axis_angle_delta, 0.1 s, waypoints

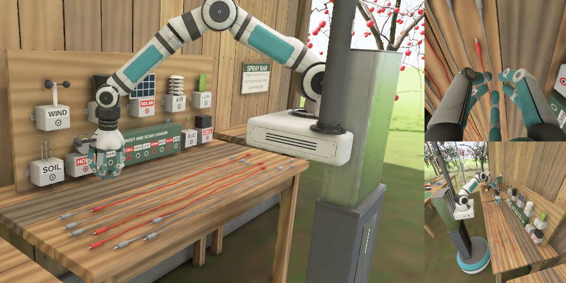R 562 394 103, 7 -1 -100, 49 -87 5, 30, tips 0 -23 147, 21 -7 146, 14 18 146, -14 18 146, -21 -7 146. Base. Camera -370 1099 514, 58 -78 -25, -79 -60 6

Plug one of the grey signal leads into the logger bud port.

position: -0.7 5.9 -1.9; rotation: 0.33 0.19 -0.92 29.1; gripper: 3.0; thumb: 0.0 0.1 0.0; index: 0.0 0.0 0.0; middle: 0.0 0.0 0.0; ring: 0.0 0.0 0.0; little: 0.0 0.0 0.0
base: 0.0 0.0 0.0
